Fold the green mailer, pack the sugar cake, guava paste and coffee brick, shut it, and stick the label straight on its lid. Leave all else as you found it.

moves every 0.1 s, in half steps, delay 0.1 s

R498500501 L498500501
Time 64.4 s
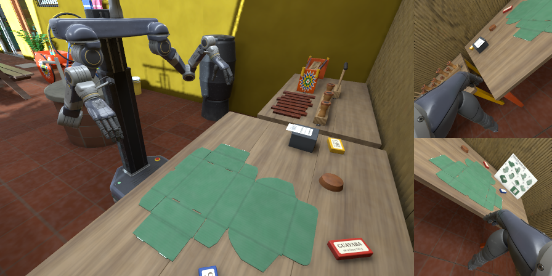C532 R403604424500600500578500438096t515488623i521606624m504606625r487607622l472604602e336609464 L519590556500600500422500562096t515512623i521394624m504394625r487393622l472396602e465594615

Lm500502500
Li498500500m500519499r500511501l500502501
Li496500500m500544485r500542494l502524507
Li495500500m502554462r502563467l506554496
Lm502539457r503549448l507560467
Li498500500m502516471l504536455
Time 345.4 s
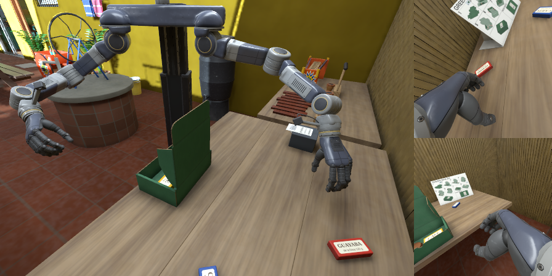C532 R377597391576565499507490401041t515519624i521575625m504575625r488576622l472578609e332570494 L593614371500600500490500599074t515498625i521409625m504408626r488408622l472407608e570544468

B542507498
B547507497
B549508497
B548508497
B545507497
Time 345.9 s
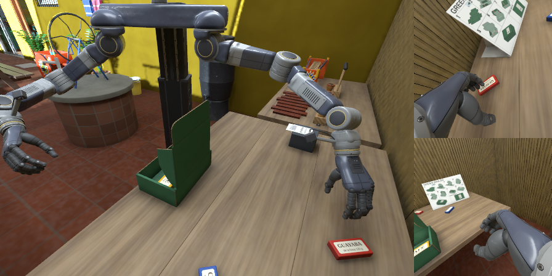C532 R377597368576565498506491401041t515519624i521575625m504575625r488576622l472578609e333570472 L592615345500600500491500600074t515498625i521409625m504408626r488408622l472407608e570544443

B538506498
B529505499
B518503499
hold
hold
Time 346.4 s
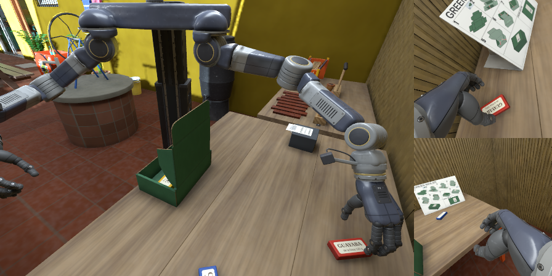C532 R376597349576565498505491401041t515519624i521575625m504575625r488576622l472578609e333569454 L592615324500600501492499600074t515498625i521409625m504408626r488408622l472407608e571543423

hold
hold
hold
hold
hold
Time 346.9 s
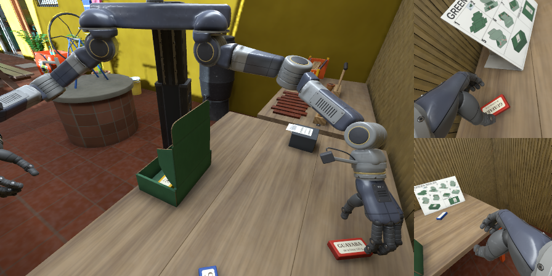C532 R376597349576565498505491401041t515519624i521575625m504575625r488576622l472578609e333570454 L592615325500600501492500600074t515498625i521409625m504408626r488408622l472407608e571544423

hold
hold
hold
L514532507
L527566511
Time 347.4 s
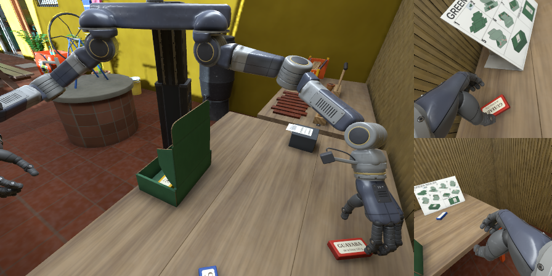C532 R376597349576565498505491401041t515519624i521575625m504575625r488576622l472578609e333570454 L592615325500600500492500600074t515498625i521409625m504408626r488408622l472407608e571544423

L523580509
L514576507
L504558505
L500538503
L501518502
